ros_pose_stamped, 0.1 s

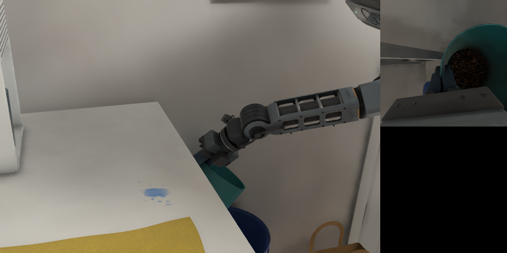R 907 -172 638, 70 10 -71, -49 -65 -58, 9. Camera 438 744 1219, 42 -81 -41, -88 -47 2
pose: {position: {x: 0.9071, y: -0.1716, z: 0.6376}, orientation: {x: -0.849, y: 0.367, z: -0.324, w: 0.200}}
gripper: {position: 0.0094}

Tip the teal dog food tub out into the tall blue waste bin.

pose: {position: {x: 0.9069, y: -0.1716, z: 0.6462}, orientation: {x: -0.819, y: 0.372, z: -0.349, w: 0.263}}
gripper: {position: 0.0000}
